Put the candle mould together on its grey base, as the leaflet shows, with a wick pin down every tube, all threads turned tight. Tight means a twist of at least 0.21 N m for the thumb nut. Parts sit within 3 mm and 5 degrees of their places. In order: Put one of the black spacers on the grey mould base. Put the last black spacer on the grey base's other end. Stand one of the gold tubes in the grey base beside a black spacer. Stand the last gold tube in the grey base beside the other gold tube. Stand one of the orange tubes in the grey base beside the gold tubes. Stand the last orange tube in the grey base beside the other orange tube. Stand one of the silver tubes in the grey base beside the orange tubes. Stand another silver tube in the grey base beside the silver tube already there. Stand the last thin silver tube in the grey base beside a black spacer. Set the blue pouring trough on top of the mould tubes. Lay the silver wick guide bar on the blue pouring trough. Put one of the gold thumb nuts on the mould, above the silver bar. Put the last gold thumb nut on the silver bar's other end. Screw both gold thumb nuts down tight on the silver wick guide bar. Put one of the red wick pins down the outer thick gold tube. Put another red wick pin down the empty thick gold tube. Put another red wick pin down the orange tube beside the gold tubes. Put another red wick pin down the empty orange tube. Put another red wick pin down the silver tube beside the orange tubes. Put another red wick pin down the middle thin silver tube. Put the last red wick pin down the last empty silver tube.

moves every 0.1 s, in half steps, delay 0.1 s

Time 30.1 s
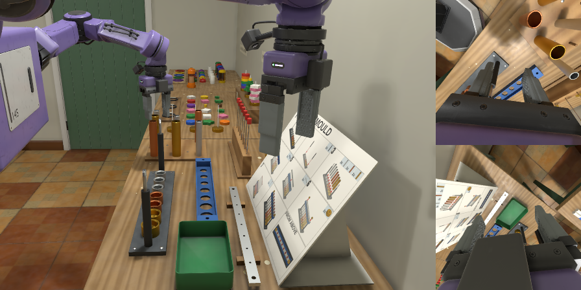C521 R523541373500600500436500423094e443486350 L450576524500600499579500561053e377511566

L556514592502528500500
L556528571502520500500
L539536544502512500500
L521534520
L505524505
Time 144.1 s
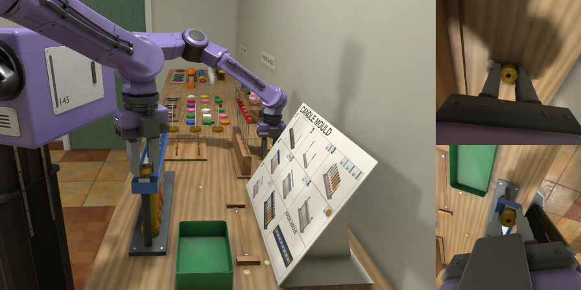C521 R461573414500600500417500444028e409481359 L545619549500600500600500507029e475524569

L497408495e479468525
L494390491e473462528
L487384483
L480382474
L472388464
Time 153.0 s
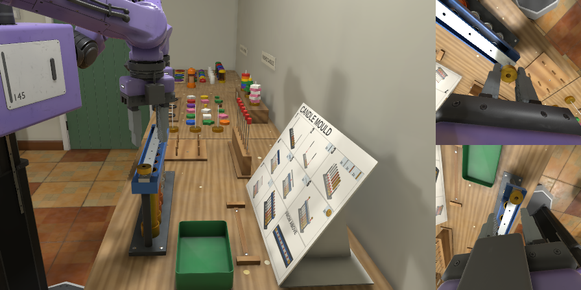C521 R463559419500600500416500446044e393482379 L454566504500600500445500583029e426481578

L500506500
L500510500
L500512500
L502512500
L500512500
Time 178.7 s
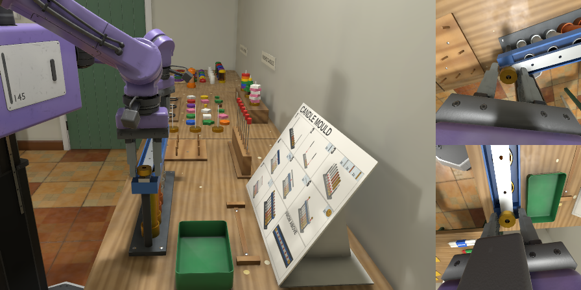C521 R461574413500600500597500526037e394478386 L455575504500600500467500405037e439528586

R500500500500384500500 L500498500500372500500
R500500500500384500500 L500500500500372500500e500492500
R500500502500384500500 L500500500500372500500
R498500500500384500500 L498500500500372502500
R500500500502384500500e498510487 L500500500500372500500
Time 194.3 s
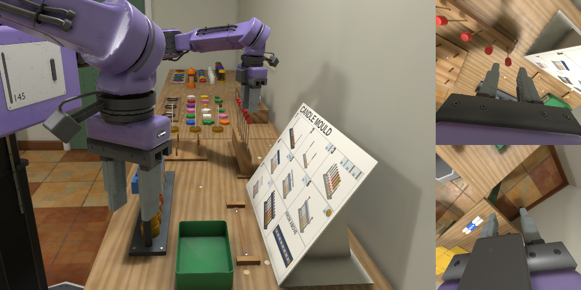C521 R469560354500600500591500459042e390486373 L522566511499600500546500411033e455522560

L500506502500500498500
hold
hold
L500508500
L500516500
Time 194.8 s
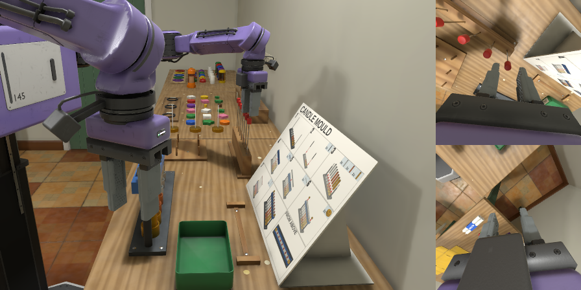C521 R469560355500600500591500459042e390486373 L522568511500600500546500411033e455523561

L500528500
L500536500500500500490e499522504
L500536502
L498528500
hold
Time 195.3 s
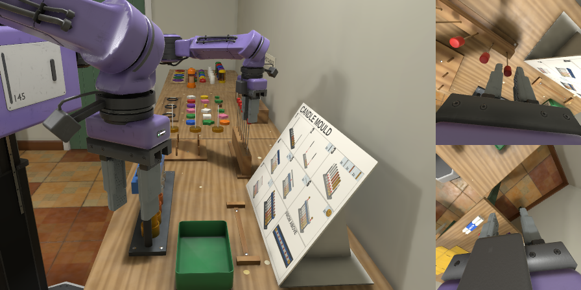C521 R469560355500600500591500459042e390486373 L522575512500600500546500411023e454526561

L498504500
hold
L500500500500500500482
hold
hold
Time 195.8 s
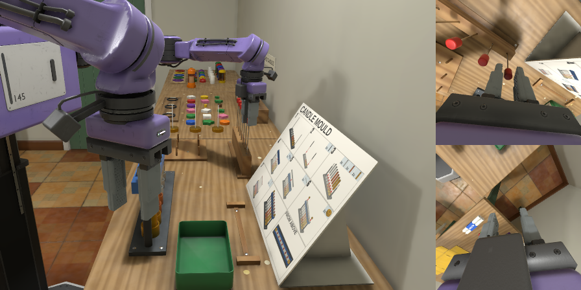C521 R469560355500600500591500459042e390486373 L522576512500600500546500411013e454527561

hold
L500498500
L500488500
L500472500
L500444498
L500418498
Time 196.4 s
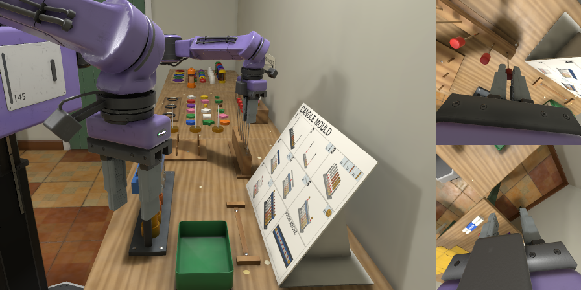C521 R469560355500600500591500459042e390486373 L522573512500600500547500411013e454526561

L499396496e500458490
L494386491500498498500e501454486
L477392469500496500500
L459406446500492500500
L445426425500490500500
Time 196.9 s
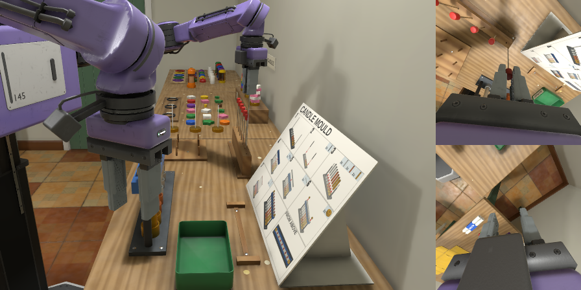C521 R469560355500600500591500459042e390486373 L519550508500600500548500412012e455516559

L437440411500490500500
L434454407500490502500e500464465
L432460404500488502500e501468462
L430466404500488502500e500468457
L430468402500488500500e496464455
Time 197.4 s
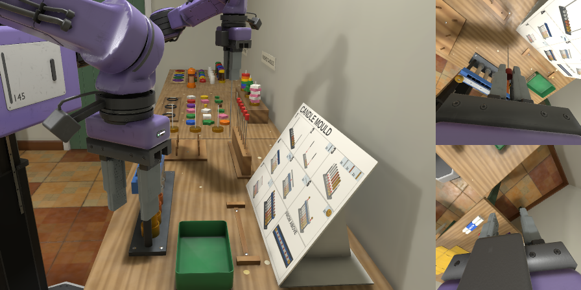C521 R469560355500600500591500459042e390486373 L505537488500600500556500417012e454506552

L429472402500488500500e495466448
L429472402500486500500e494466444
L429472402500488500500e491466439
L430472402498488500500e488464435
L430472402498488500500e484466430
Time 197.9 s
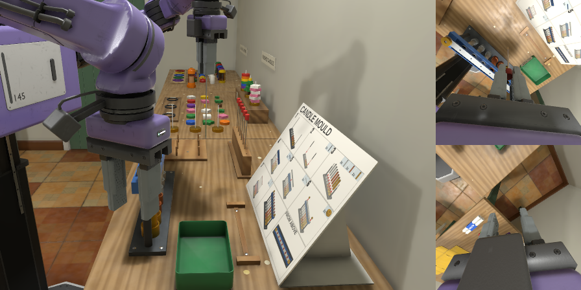C521 R469560355500600500591500459042e390486373 L488531465501600501564500423012e453498539

L430472404498488502500e481468425
L429474402500488502500e474470420
L429476402500488500500e470474417
L429478402500488500500e465478414
L429484402498488500500e462484416
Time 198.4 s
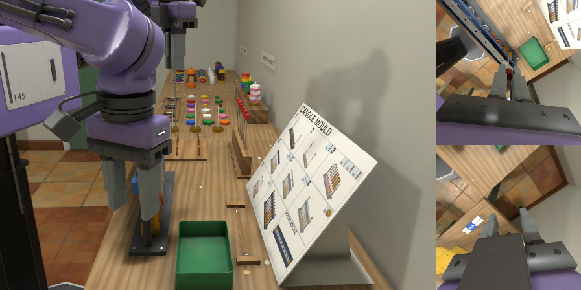C521 R469560355500600500591500459042e390486373 L472525442500600500571500430012e448490521

L435498409498488500500e463494422
L445512423498490500500e469502433
L464522451e485508461
L484526479
L498520498
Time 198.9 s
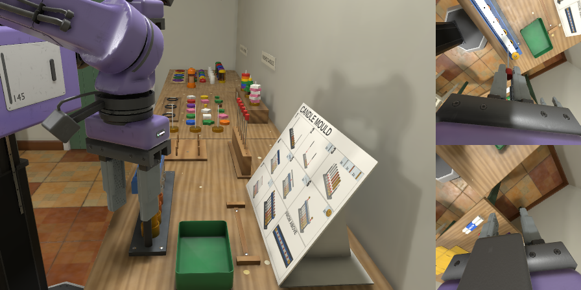C521 R469560354500600500591500459042e390486373 L459526424500600500576500435012e440489505

hold
R500500502
L498500500
hold
hold
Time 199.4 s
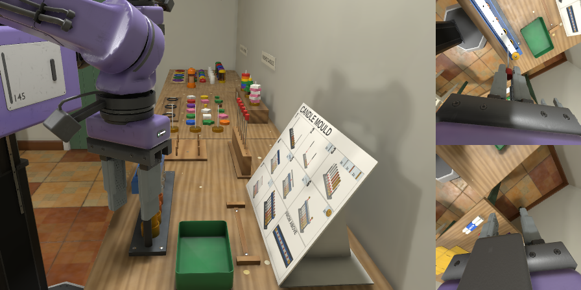C521 R469560355500600500591500459042e390486373 L459528424500600500576500435012e441490505

hold
L504510501
L506520499
L507528497500498498500
L504530499
L500532500
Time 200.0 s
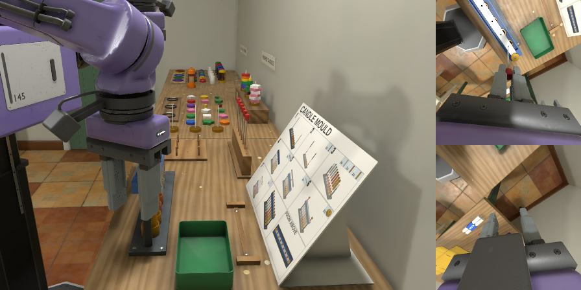C521 R469560355500600500591500459042e390486373 L460531424500600500576500435012e442491505

L500538502
L500558500e521528510
L500580500e525538507
L500598500e527546509
L500604500e525548511
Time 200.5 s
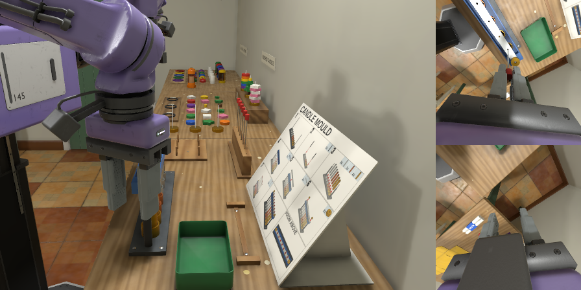C521 R469560355500600500591500459042e390486373 L460543424501600500577499436012e445496507

L500604500
L498594500
L498572502
L500548500
L500524500
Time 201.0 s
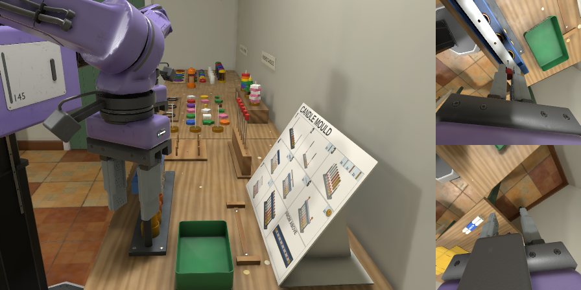C521 R469560355500600500591500459042e390486373 L460565424501600500577499436012e450506507

hold
hold
hold
L500506502
L499514504
L499522504
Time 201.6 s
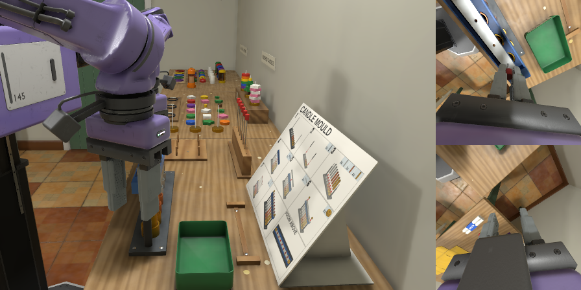C521 R469560355500600500591500459042e390486373 L460568424501600500577499436012e450507507

L502526502e506518503
L500526500
L500522500
hold
hold
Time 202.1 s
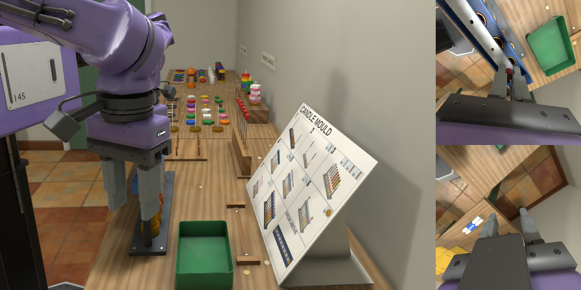C521 R469560355500600500591500459042e390486373 L460574424501600500577499436012e451510508

hold
hold
L500500500
L500500500500500500515
hold
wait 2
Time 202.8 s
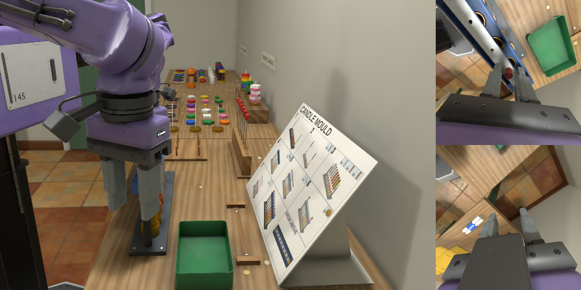C521 R469560355500600500591500459042e390486373 L460575424501600500577499436027e451510508

L500494500
L500482500
L504462509
L514444523
L530440548e509472548
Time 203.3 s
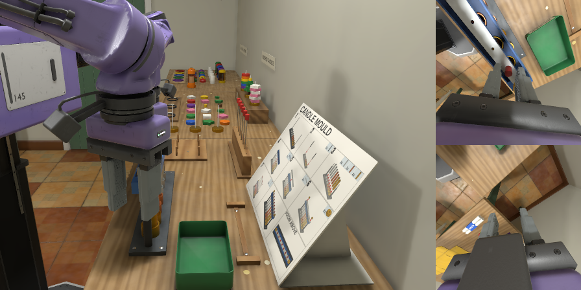C521 R469560355500600500591500459042e390486373 L460572425501600500577499436027e451508508

L545450575e517480572
L558466596e522492591
L564480605
L564488605502500502503
L564494605
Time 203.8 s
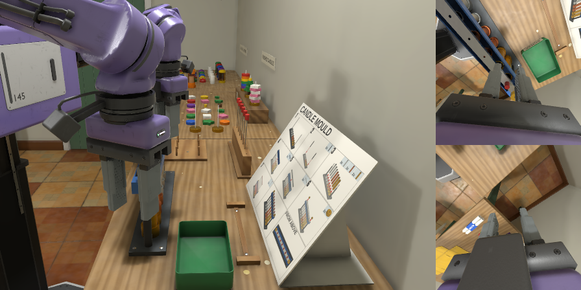C521 R469560355500600500591500459042e390486373 L471561441501600499577499436027e455504524

L564496605e504510588
L566498608e503518584
L566500608
L564500607
L564500605
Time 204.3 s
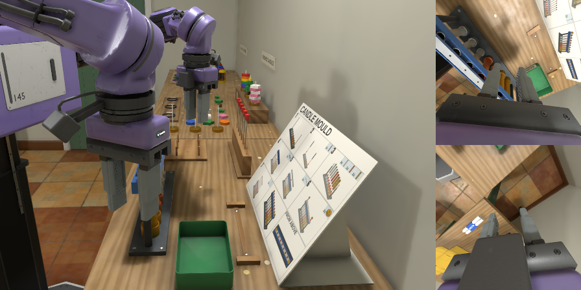C521 R469560355500600500591500459042e390486373 L486560466500600499577499436030e456506545

L564498605e488516565
L564498605e490520557
L564500605e488520553
L564500605500500500503e487516547
L564502605e486516542
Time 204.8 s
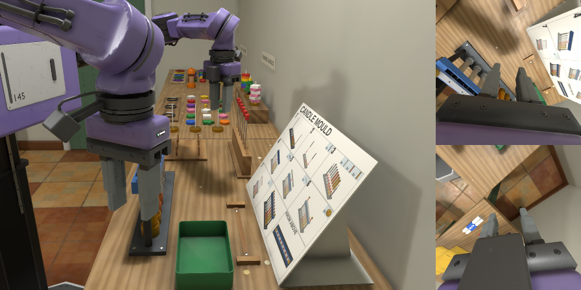C521 R469560355500600500591500459042e390486373 L501560490500600499576500436030e453510560

L564504605e488514534
L564508605e491516527
L561516599e494518519
L553528589e497522516
L539534564
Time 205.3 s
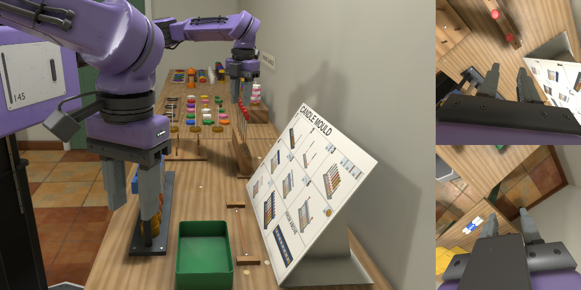C521 R469560355500600500591500459042e390486373 L516562515499600499576500436033e451514567

L520536534
L506528511502500498500
L500514500
hold
hold
